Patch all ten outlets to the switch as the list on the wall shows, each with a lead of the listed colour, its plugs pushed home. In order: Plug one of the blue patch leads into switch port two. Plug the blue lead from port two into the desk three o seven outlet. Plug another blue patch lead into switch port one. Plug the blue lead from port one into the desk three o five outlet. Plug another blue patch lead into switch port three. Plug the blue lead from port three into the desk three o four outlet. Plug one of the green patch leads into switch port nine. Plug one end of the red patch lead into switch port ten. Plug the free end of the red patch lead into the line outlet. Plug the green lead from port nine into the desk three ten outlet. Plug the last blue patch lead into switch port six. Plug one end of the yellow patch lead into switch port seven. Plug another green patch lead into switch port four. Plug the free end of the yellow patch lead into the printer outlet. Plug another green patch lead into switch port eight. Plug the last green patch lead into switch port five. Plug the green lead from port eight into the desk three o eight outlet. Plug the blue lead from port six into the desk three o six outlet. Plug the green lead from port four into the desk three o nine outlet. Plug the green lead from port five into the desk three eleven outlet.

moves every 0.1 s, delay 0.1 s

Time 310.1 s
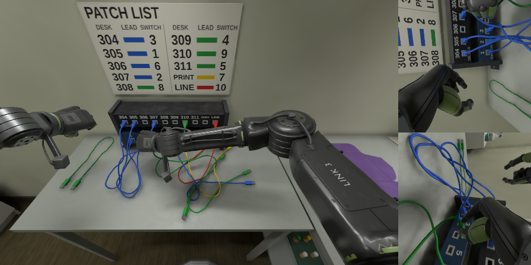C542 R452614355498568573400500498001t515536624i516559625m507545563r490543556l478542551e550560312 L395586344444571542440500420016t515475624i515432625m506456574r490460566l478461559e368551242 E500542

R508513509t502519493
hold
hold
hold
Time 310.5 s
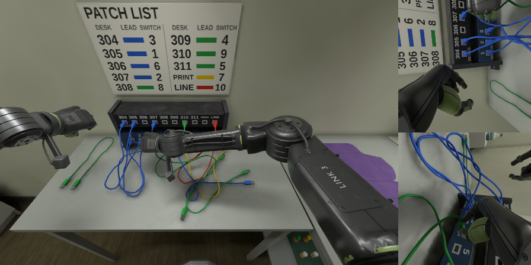C542 R453617358497568573400499497001t514536624i516559625m507545563r490543556l478542551e550562312 L395586344444571542440500420016t515475624i515432625m506456574r490460566l478461559e367551242 E500542

hold
hold
hold
R502502503501503504500
R502504506503505507500t503517494i503483494
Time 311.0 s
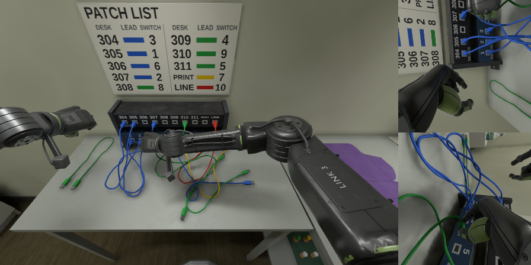C542 R454618359497567574400496500001t514536624i516559625m507545563r490543556l478542551e551564312 L395586344444571542440500420016t515475624i515432625m506456574r490460566l478461559e367551242 E500542

R502503507503505506500
R502502506502504504500i503484494
R500500505
R500498504500500501500
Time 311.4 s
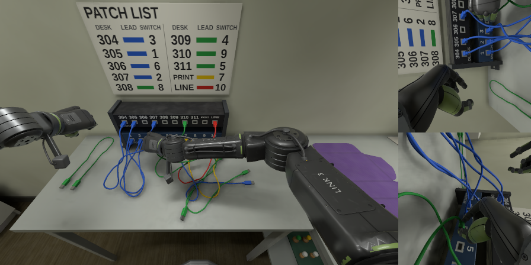C542 R454619361498565576400491504001t514536624i516559625m507545563r490543556l478542551e552570311 L395586344444571542440500420016t515475624i515432625m506456574r490460566l478461559e367551242 E500542

R500498504
R501499504
hold
R502499503
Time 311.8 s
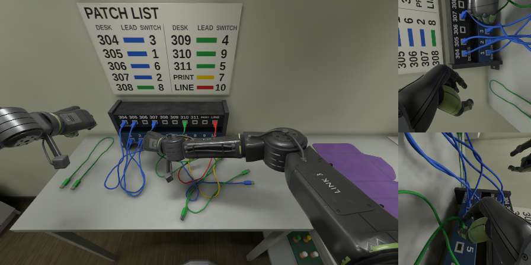C542 R453619362497564577400491504001t514536624i516559625m507545563r490543556l478542551e551570312 L395586344444571542440500420016t515475624i515432625m506456574r490460566l478461559e367551242 E500542

hold
hold
hold
hold
hold
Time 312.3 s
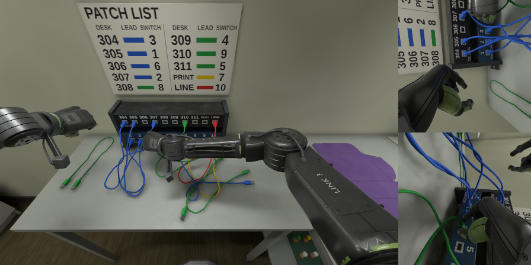C542 R453619362497564577400491503001t515536624i516559625m507545563r490543556l478542551e551570311 L395586344444571542440500420016t515475624i515432625m506456574r490460566l478461559e367551242 E500542

hold
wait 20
R502497504t502518494i502483494
R502496507t502519493i502482493
R502497509
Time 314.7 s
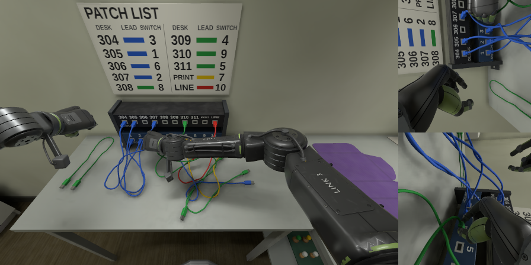C542 R453619363497564577400491503001t514536624i516559625m507545563r490543556l478542551e551570312 L395586344444571542440500420016t515475624i515432625m506456574r490460566l478461559e367551242 E500542

R503498510i503482493
R503498510
hold
hold
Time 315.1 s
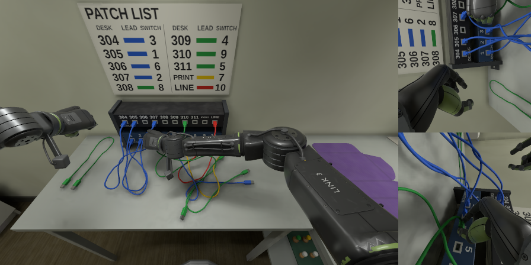C542 R453618364496564577400491503001t515535625i516558625m507545563r490543556l478542551e550570312 L395586345444571543440500420016t515475624i515432625m506456574r490460566l478461559e367551243 E500542

R503498503
R502497499t501514495i502488495m500500502r500499502l500499501
R501498498t501504498i501497498m499500504r500499504l501498506
R501498498t501497500i500504500m499497508r500497507
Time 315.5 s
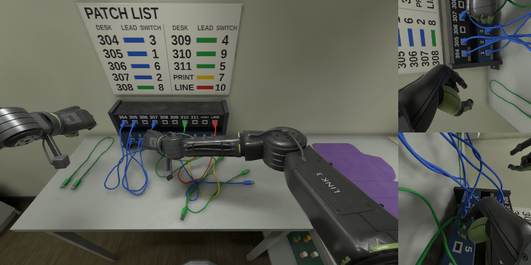C542 R453618363497564577400491504002t514535624i516559625m507545564r490542558l478541552e551570311 L395586344444571542440500420016t515475624i515432625m506456574r490460566l478461559e367551242 E500542

R501498495502499498500t501496500i499504501m499499509r500498508l501498507
R501499491504497496500t501496500i499504501l500499505e498493501
R501500489505496495500i499502500r500501503l500499504e498493501
R500500489505496494500t500499500m500500502r500500501l500500503e499497500
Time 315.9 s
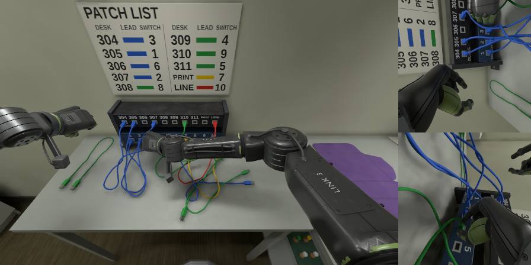C542 R453618361497560580400495501007t515531624i515563626m506543573r490540565l479539559e551569311 L395586344444571542440500420016t515475624i515432625m506456574r490460566l478461559e367551242 E500542

R500500492i500499500m500500501e498498500
R501499497501499499500l501500500
hold
Rl500500499
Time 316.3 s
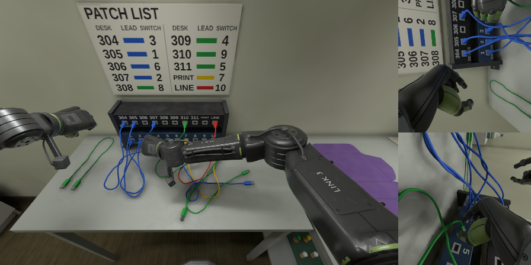C542 R453619359497557582400499497008t515530624i515563626m506543574r490540566l479539561e551569311 L395586344444571542440500420016t515475624i515432625m506456574r490460566l478461559e367551242 E500542

Rt500505500i501494500
hold
Rt500505500i501494500
Rt500504500i500494500
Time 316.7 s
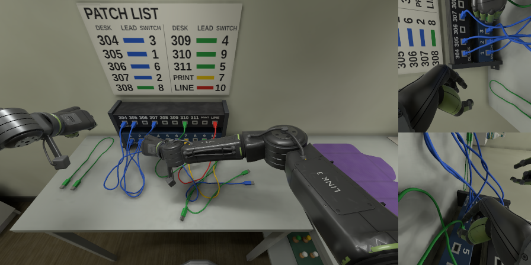C542 R453619359497557582400499497001t515535625i516557626m506543574r490540566l478539560e551569311 L395586344444571542440500420016t515475624i515432625m506456574r490460566l478461559e367551242 E500542

Rt500501500i500494500
Rt500503499i500495498
Rt500508497i501492496m500500498r500501499l501500498
Rm500500497r500501498l501500497
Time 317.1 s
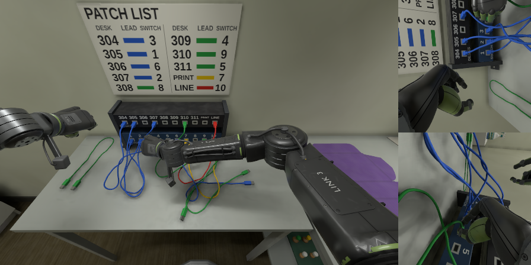C542 R453619359497557582400499497000t515535624i516554626m506543573r490540565l479539559e551568311 L395586344444571542440500420016t515475624i515432625m506456574r490460566l478461559e367551242 E500542

Rt501512497i502490496r500500497
R501498499t501513497i502488496m500500497r500500497l501500497
Rm500500497r500500497
Rm500500497r500500497l501500497
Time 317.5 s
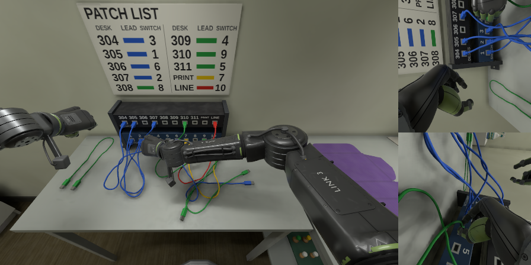C542 R453619359497557582400499497000t515536625i516554626m506543570r490540562l479539556e551568311 L395586344444571542440500420016t515475624i515432625m506456574r490460566l478461559e367551242 E500542

Rm500500497r500500497
R501499501t502517494i503484493m500500497l500500498
R500499505500501499500t502518494i503483493m500500497r500501498l500501498
R500499508t502519493i503482492m500501498l500501499
R502499510501501500500t502520492i504481492
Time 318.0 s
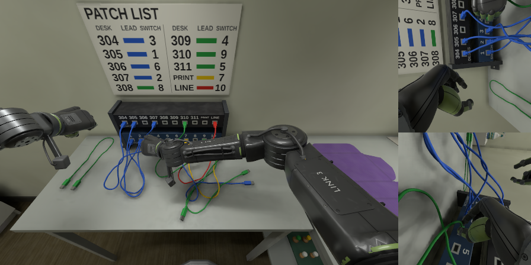C542 R453619359498558582400500497000t516536625i516553626m506544566r490541559l479540553e549568312 L395586344444571542440500420016t515475624i515432625m506456574r490460566l478461559e367551242 E500542

R503499511t501521492i503480491r499501500l500501500
R503499512t500522491i501479490m500500501
R504498513t501523491i504478490
R505498514t501524490i505477489l500500501
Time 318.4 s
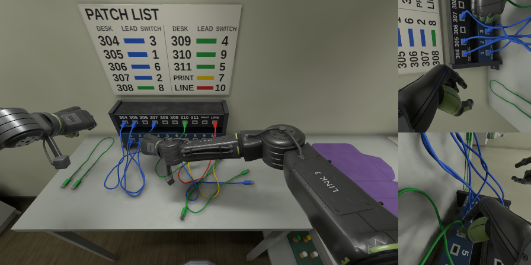C542 R452618361498558582400500497000t517537624i517553626m506544566r490541559l479541553e549568312 L395586345444571543440500420016t515475624i515432625m506456574r490460566l478461559e367551243 E500542

Rt501525490i505476489
Rt501526489i505475488
Rt501527488i505474487
Rt501528488i505473486l501500500
Rt502529487i506472485
hold
Rt502531486i506470484m500500499l500500499
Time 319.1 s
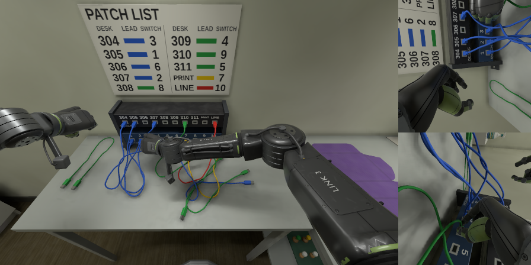C542 R452618361498558582400500497000t517537625i517553626m506544566r490542559l478541553e549568312 L395586345444571543440500420016t515475624i515432625m506456574r490460566l478461559e367551243 E500542

R504499508t501527488i505474487m501500500l501500500
R502498502t499513494i502490494m500499503r500500502l500500502
R501498500t498495499i499508499m500499507r501497504l500500503
R500498500t498489500i499515500m500499508r500499507l500500504
R500498499t498487500i498516500m500499504l500500503
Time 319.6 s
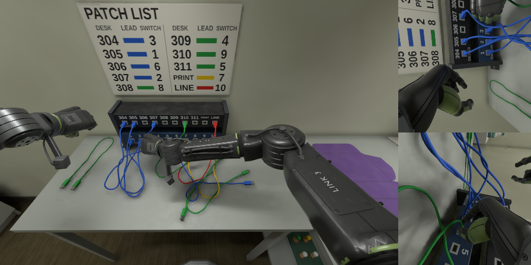C542 R452618360499557582400500498007t516531624i516562625m506543573r490540564l478541557e549568311 L395587344444571542440500420016t515475624i515432625m506456574r490460566l478461559e367551242 E500542

Rt498488501m500500502l500499503
R503492489t499496500i499503500l500499503
R508481474t500501500m500501501l501499503
R521477474l501499503e523485502
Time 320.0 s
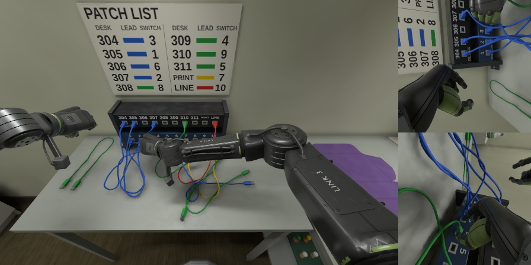C542 R454614355498557582400500498017t515524624i515569625m506543574r490540566l478540560e552566312 L395587344444571542440500420016t515475624i515432625m506456574r490460566l478461559e367551241 E500542

R538484486l501499501e534484501
R544483495i500499500l500500499
R539474495
R525461491499500500500
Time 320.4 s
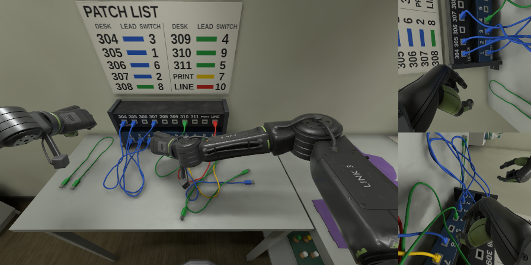C542 R471602351498557582400499498015t515526624i515568625m506543574r490540566l478539560e568558311 L395585344444571542440500420016t515475624i515432625m506456574r490460566l478461559e367551242 E500542

R511455487499499499500
R511457489498498499500
R525468494496497499500e526467489
R539481501494495500500e539473483
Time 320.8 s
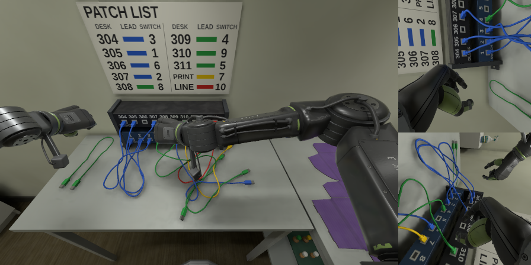C542 R477588347496560580400501495015t515526624i515568625m506544574r490540566l478539560e578544309 L395586344444571542440500420016t515475624i515432625m506456574r490460566l478461559e368551242 E500542

R549492505493494500500
R553499506493494499500
R552499507493493498500
R549499507493494498500e530478473
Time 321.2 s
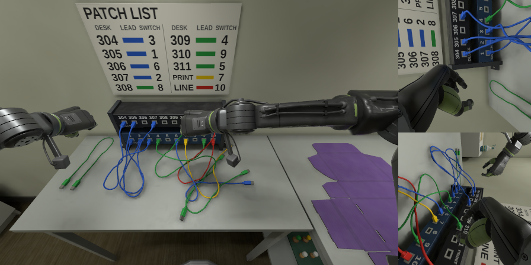C542 R498587350489568573401501485015t515526624i515568625m506544574r490540566l478539560e596535297 L395586344444571542440500420016t515475624i515432625m506456574r490460566l478461559e367551242 E500542

R545499507493495499500e529496477
R543503506493494499500e529519482
R544512506494494499500e528535485
R544520506494494499500
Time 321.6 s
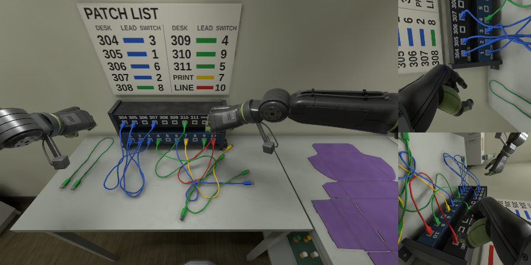C542 R518589353484574565403500477015t515526624i515568625m506544574r490540566l478539560e610541289 L395586344444571542440500420016t515475624i515432625m506456574r490460566l478461559e367551242 E500542

R541527507494494498500
R536531510495495498500
R529533517496496499500
R524534525497496499500
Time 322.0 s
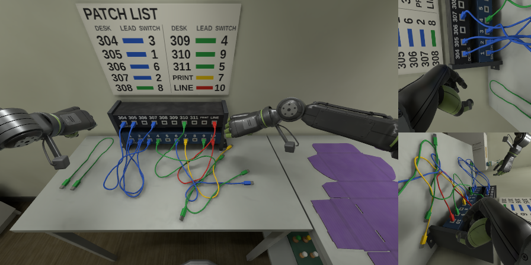C542 R535605360481580557405500469015t515526624i515568625m506544574r490540566l478539560e614554286 L395586344444571542440500420016t515475624i515432625m506456574r490460566l478461559e367551242 E500542

R518534530498497499500e486519515
R514534533499498499500
R512533533499498499500
R510532530499499499500
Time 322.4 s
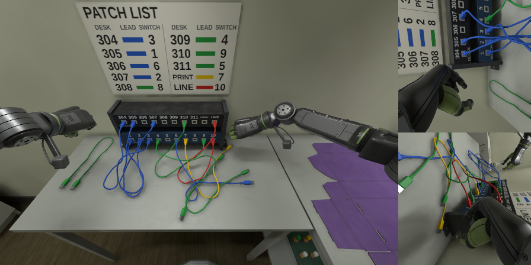C542 R540618373480582554406500466015t515526624i515568625m506544574r490540566l478539560e606563294 L395586344444571542440500420016t515475624i515432625m506456574r490460566l478461559e367551241 E500542

R503531521499499499500
R497526512499499499500
R497514505
hold
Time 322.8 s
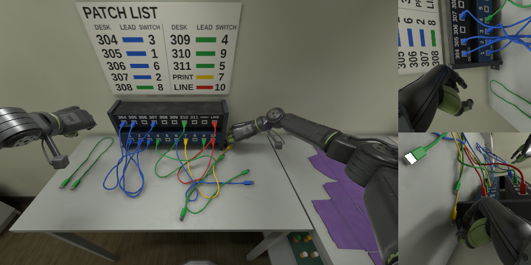C542 R540629379480583552407500464015t515526624i515568625m506544574r490540566l478539560e597570299 L395586344444571542440500420016t515475624i515432625m506456574r490460566l478461559e367551241 E500542

R501499499
hold
hold
Re498504501
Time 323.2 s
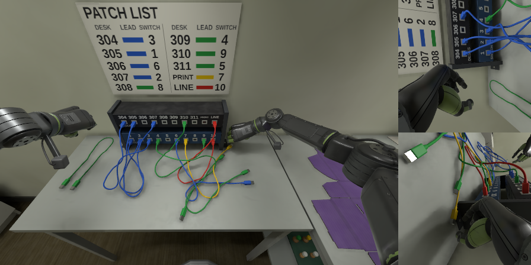C542 R540629380480583553406500465015t515526624i515568625m506544574r490540566l478539560e597571299 L395586344444571542440500420016t515475624i515432625m506456574r490460566l478461559e367551241 E500542

Re498511499
Re498516497
Re497518497
Re496517497
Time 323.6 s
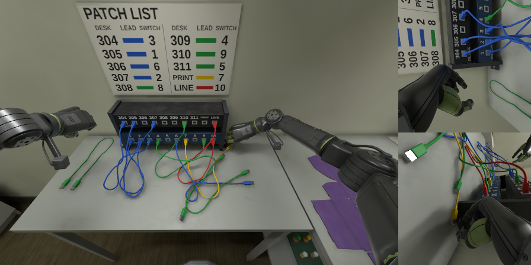C542 R540630380480583553407500465015t515526624i515568625m506544574r490540566l478539560e596577297 L395586344444571542440500420016t515475624i515432625m506456574r490460566l478461559e367551241 E500542

Re495517498
Re494517498
Re492518498
Re492516498
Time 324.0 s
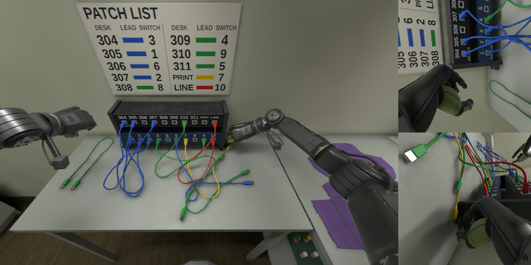C542 R540630380480583552407500464015t515526624i515568625m506544574r490540566l478539560e594585296 L395586344444571542440500420016t515475624i515432625m506456574r490460566l478461559e367551241 E500542

Rt500498500i500502500e491515499
R500500499t500496500i500504500e491513500
R499503499
R499506499t500497500
